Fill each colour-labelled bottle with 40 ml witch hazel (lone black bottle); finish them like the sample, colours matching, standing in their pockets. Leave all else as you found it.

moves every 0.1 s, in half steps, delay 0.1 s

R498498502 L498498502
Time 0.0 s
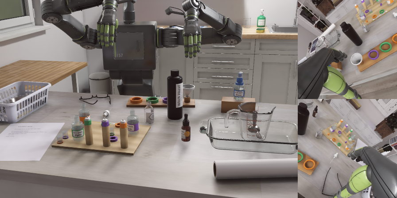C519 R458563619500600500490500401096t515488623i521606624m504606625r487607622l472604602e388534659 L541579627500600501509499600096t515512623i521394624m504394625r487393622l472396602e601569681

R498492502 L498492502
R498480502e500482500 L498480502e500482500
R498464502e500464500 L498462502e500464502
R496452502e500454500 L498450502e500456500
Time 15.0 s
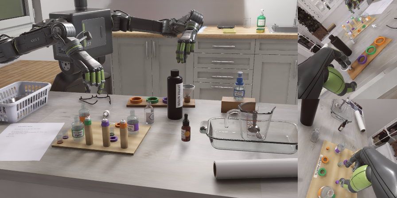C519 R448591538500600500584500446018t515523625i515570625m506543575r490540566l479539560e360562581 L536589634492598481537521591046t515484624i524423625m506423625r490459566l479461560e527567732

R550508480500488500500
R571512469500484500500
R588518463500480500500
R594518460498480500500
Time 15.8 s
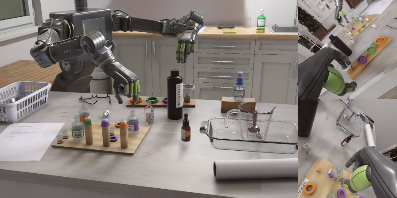C519 R477598525500600501594500466018t515523625i515570625m506543575r490540566l479539560e398566578 L536589634492598481537521591046t515484624i524423625m506423625r490459566l479461560e527567732

R513500494
hold
R498496502498500498500
hold
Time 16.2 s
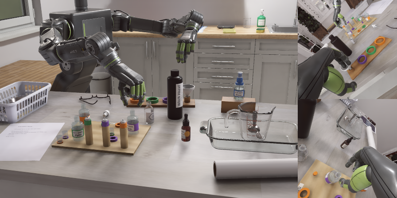C519 R481599523500600500595500470018t515523625i515570625m506543575r490540566l479539560e406564580 L536589634492598481537521591046t515484624i524423625m506423625r490459566l479461560e527567732

R499498504
hold
R499498504
R499504504
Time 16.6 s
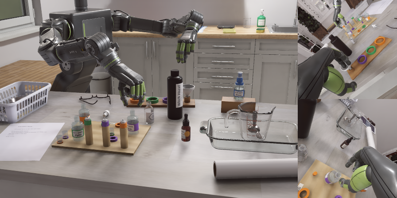C519 R482599523501600500595500470018t515523625i515570625m506543575r490540566l479539560e405565580 L536589634492598481537521591046t515484624i524423625m506423625r490459566l479461560e527567732

R499514506
R497526506
R497532506
R497528504500500502500e502506502
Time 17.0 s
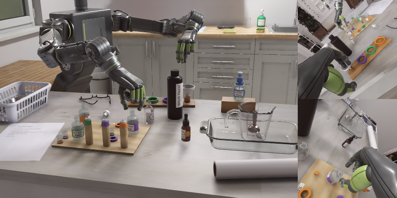C519 R481604523500600500595500470018t515523625i515570625m506543575r490540566l479539560e405567580 L536589634492598481537521591046t515484624i524423625m506423625r490459566l479461560e527567732

R499518504
hold
R499500504
hold
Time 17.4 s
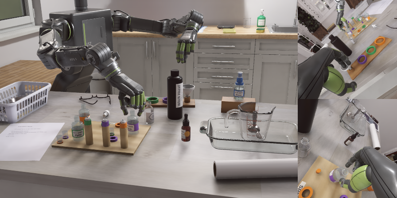C519 R481607523500600500595500470018t515523625i515570625m506543575r490540566l479539560e404568580 L536589634492598481537521591046t515484624i524423625m506423625r490459566l479461560e527567732

hold
Rt500507500i500495500
hold
R500496504500498500500t500507500i500495500
Rt500505500i500494500
Rt500505500i500495500
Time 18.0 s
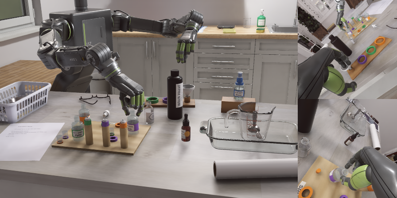C519 R481607523500600500596501471009t515530625i515565626m506543575r490540566l479539560e404568580 L536589634492598481537521591046t515484624i524423625m506423625r490459566l479461560e527567732

R499498504500498498500t500505500i500494500
Rt500505500i501494500
R499496504t501504499i501495499r500500499
R499484504t502511496i502490496m500500497r500500498l500500498
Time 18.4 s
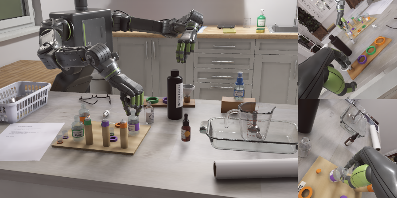C519 R481607523500600500596500472004t515533625i515561626m506543575r490540566l479539560e404568580 L536589634492598481537521591046t515484624i524423625m506423625r490459566l479461560e527567732

R499470506t502517494i503484494r500500497
R504454514t502518493i503484493m500500497r500500497l501500497
R509446525t502515495i502486495m500500497r500500497
R512454529500498502500t501509497i500491497m500500497r500500497l501501497
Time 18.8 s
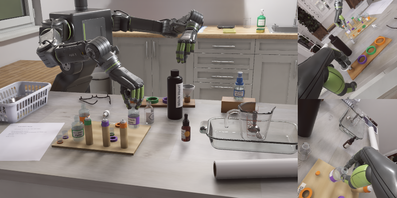C519 R482601525500600500596500472001t515535624i517559625m506543571r490540563l479539557e404566580 L536589634492598481537521591046t515484624i524423625m506423625r490459566l479461560e527567732

R512460529500496502500t501508498i500492498m500500497r500500497
R517452542500494500500t501510497i501490497m500500497r500500497l500500498
R525436557500492500500t502512496i502488496m500500497r500500497l500500498
R531428573500492500500t502514495i502486495m500500497l500500498
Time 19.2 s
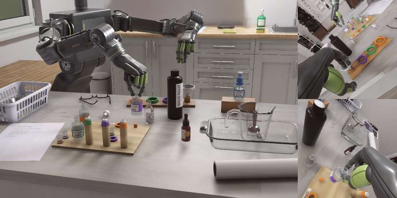C519 R486591532500600500597500475002t515535624i516560625m506544568r490540560l479540554e404563579 L536589634492598481537521591046t515484624i524423625m506423625r490459566l479461560e527567732

R536432584500492500500t502515495i502485495m500500497r500501498l500501498
R541442592500492500500t502516495i503484494m500500497l500501498e517476504
R544456595500492500500i502491496m500501498r499501498e521480506
R544474599500492500500t499497502i499502502m500500510r500499508l500498508e527496509
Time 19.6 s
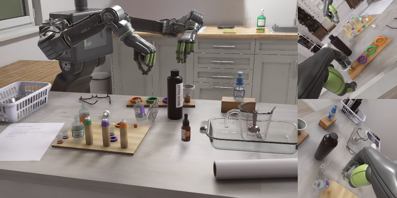C519 R494578550500600500598500481000t516542622i517552623m507544564r491541558l479541552e406559579 L536589635492598481537521591046t515484624i524423625m506423625r490459566l479461560e527567732

R536490582500494500500t499498502i499502502r500499509e529506509
R517496542t499500502i499500502e513502504
R501500512t500503501i500497501
Rt501504499i501495499l501500500
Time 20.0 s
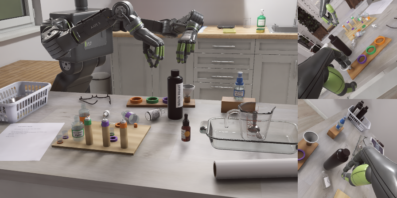C519 R501576563499600500599500484000t515540625i516554626m507544574r490540566l478539560e410558581 L536590635492598481537521591046t515484624i524423625m506423625r490459566l479461560e527567732

Rt501512496i502487495m500500497r500501498l501501498
Rt502515494i503485494r500500497l501500497
Rt500503499i500500501m500500497
Rt500503499m500500498r500500498l500500498
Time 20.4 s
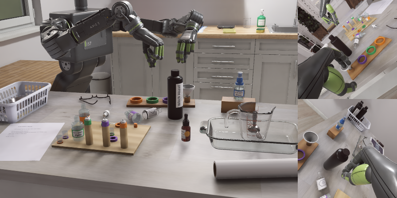C519 R500576563500600500599500484000t515540625i518549625m507544572r490540564l479539558e410558581 L536589634492598481537521591046t515484624i524423625m506423625r490459566l479461560e527567732

Rt500503499i499503500m500500501r500501500l500501500
Rt500506498i500498499r500500501l500500501
Rm500500501l500500501
Rt500503499i500501500
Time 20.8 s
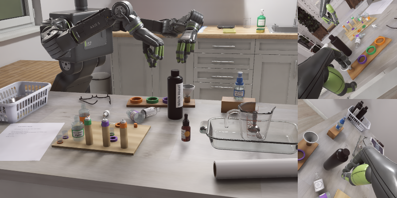C519 R500576563500600500599500484000t514539625i517550625m507544572r491540564l479539558e410558581 L536589635492598481537521591046t515484624i524423625m506423625r490459566l479461560e527567732

Rt501502499m500500501r499500501l500500501
hold
Rt501503499m500500502r500500501l500500501
Rt500505499i500501500r500500501
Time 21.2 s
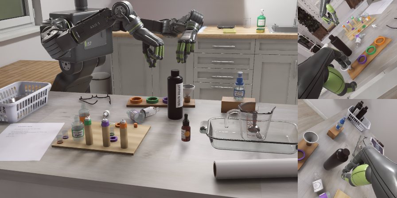C519 R500576563500600500599500484000t514538625i517550625m507544573r490540565l479539559e410558581 L536589635492598481537521591046t515484624i524423625m506423625r490459566l479461560e527567732

hold
hold
Rt501503499i500502500
hold
hold
hold
Rt500504499i500501500
hold
hold
Ri500502500
hold
hold
hold
hold
hold
hold
Rt501503499
hold
Rt500503499
hold
Rt500504499
hold
Rm500500499
Rt500503499
hold
hold
hold
hold
Ri500501500
hold
hold
hold
hold
hold
Rr500500499
hold
hold
hold
hold
Ri500502500
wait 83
R493504505496496499500i500502500
R487516508490490497500t500499499i499507501
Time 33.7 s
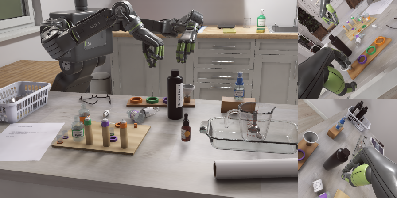C519 R500576563500600500599500485000t514538625i518550625m507544573r490540565l479539559e410558581 L536589635492598481537521591046t515484624i524423625m506423625r490459566l479461560e527567732

R475532509479480494500t500490500i498516502m500500501r500500501
R463548511471472493500t500483499i498522501l500500501
R455558512467466492500i498522501
R453564514465464490500i499511498r500500501
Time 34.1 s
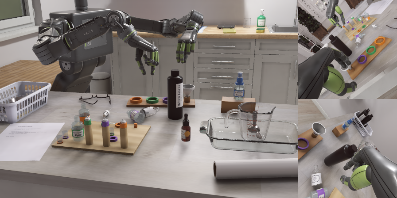C519 R496583564504599485600496498007t514531624i516561628m507544574r490540565l479539559e401564579 L536589635492598481537521591046t515484624i524423625m506423625r490459566l479461560e527567732

R451566514463462490500
R451566514463462490500t501500501
R453566514462462488500i500499500
R453566514463462490500i500499500
